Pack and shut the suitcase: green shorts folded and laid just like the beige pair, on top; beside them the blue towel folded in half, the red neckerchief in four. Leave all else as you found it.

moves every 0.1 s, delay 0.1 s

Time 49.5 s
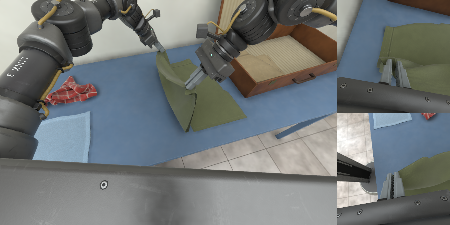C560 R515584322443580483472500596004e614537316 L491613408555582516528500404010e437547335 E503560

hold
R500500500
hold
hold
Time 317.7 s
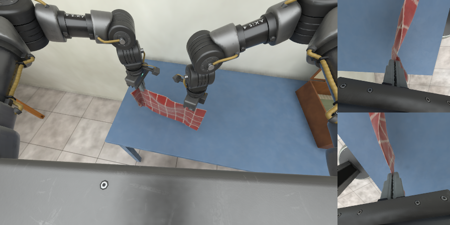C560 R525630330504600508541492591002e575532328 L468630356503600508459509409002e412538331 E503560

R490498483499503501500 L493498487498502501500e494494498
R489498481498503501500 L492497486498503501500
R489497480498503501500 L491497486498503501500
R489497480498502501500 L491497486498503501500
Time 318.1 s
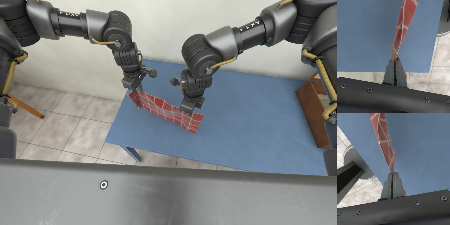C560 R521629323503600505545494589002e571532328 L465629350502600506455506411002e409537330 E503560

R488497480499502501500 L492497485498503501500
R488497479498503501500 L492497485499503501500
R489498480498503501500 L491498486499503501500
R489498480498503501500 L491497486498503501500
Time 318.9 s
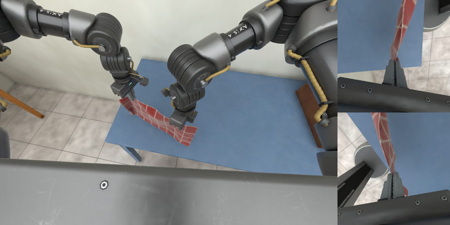C560 R512627307501600502551498586002e562532328 L458627339501600502449502414002e404532328 E503560

R493499488499502501500 L495499491499502501500
R495499492 L497499494
L498499497500501500500
hold
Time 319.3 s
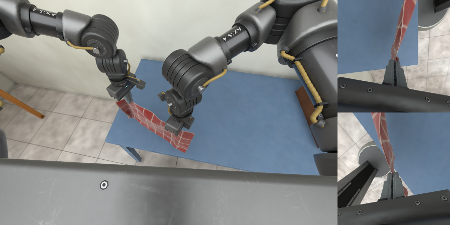C560 R509626302500600500553500585002e557532328 L456626335500600500447500415002e402531327 E503560

hold
L501500500
hold
R500500499
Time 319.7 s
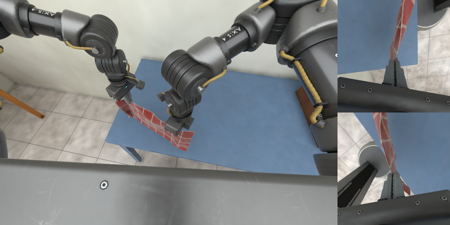C560 R509626302500600500553500585002e558532328 L456626335500600500446500416002e402531327 E503560

hold
R500504499e499501499 L500504500e500504500
R500512500e499509499 L500512500e500512500
R500521500e499519500 L500521500e500520500
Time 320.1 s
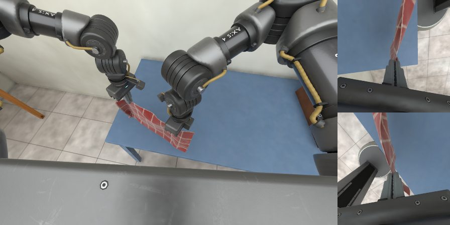C560 R509626302500600500553500585002e557532328 L456626336500600500446500416002e402532327 E503560

R500526501e499525500 L500526500e500525500
R500526501e500526500 L500527500e500526500
R500523500e500523500 L500523500e500523500
R500516499e501516499 L500515499e499517499
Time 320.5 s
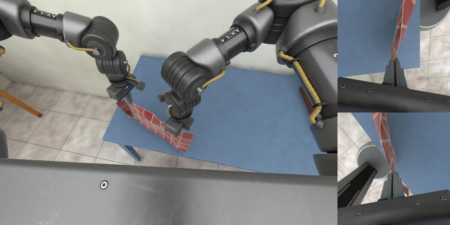C560 R509627302500600500553500585002e557533328 L456627335500600500446500416002e402532327 E503560

Re500507499 L500506499
hold
hold
R501501500
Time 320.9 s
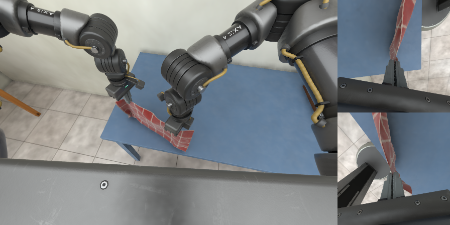C560 R509626302500600500553500585002e557531328 L456626335500600500446500416002e402530327 E503560

hold
hold
hold
hold
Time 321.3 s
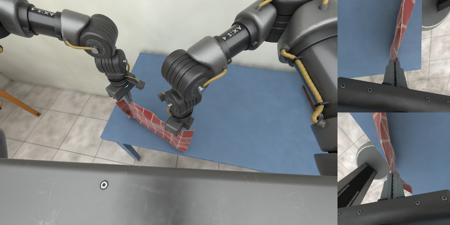C560 R509626302500600500553500585002e557531328 L456626335500600500446500416002e402530327 E503560

hold
hold
hold
hold
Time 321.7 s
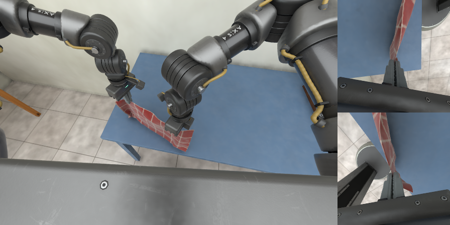C560 R509626302500600500553500585002e557531328 L456626335500600500446500416002e402530327 E503560

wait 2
R501501501 L501501501
R502504503 L502504503
R503506505 L504506505
R504508507 L505508506
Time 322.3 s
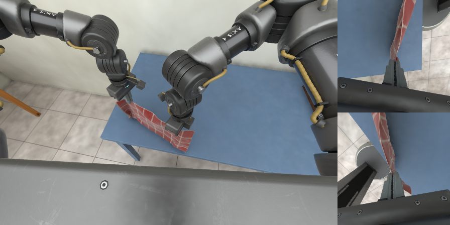C560 R510627303500600500553500585002e558532328 L457627337500600500446500416002e403531327 E503560

R505510508 L506510508
R506511508 L506511509
R506511509 L506510510
R506510510500501500500 L506510510
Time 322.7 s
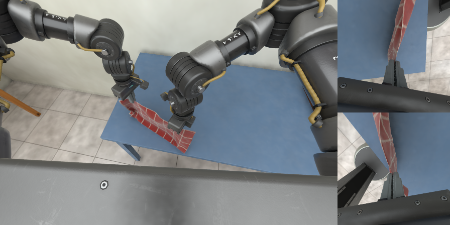C560 R512632306500600500553500585002e561536329 L459631340500600500446500416002e406535329 E503560

R507510511 L507510510
R507509511 L507510510
R508509510 L507510511
R508509511 L507509511
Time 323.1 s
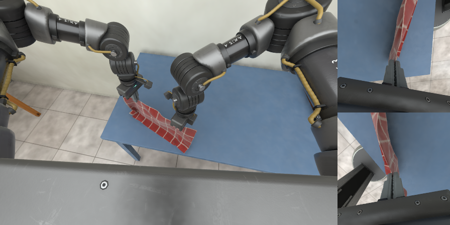C560 R515636311500600500554500584002e566539329 L462636344500600500446500416002e410538331 E503560

R507510511 L507509511
R507510511 L508509510
R507510510 L508510510
R507510510 L507510511
